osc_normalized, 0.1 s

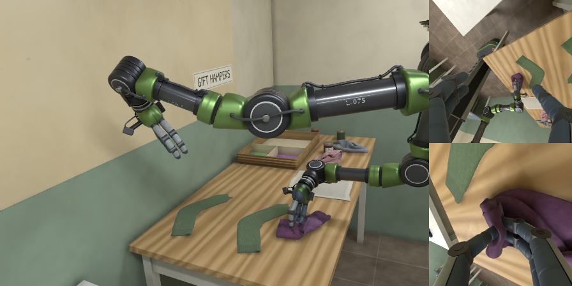R 505 -51 819, 13 56 -82, -19 -80 -57, 0, tips 0 -8 145, 12 9 147, -12 9 147. L 716 330 1217, -42 -21 -88, 76 -62 -21, 100, tips 0 59 145, 12 -58 147, -12 -58 147. Base. Camera 163 1040 1500, 49 -82 -29, -87 -49 -8

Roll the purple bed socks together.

[-0.003, 0.005, -0.003, -0.009, 0.007, -0.007, 1.00, 0.000, 0.000, 0.000, 0.000, 0.000, 0.000, 0.000, 0.000, 0.000, 0.000, 0.000, 0.000, 0.000, 0.000, 0.000, -0.59, 0.000, 0.000, 0.000, 0.000, 0.000, 0.000, 0.000, 0.000, 0.000, 0.000, 0.000, 0.000]
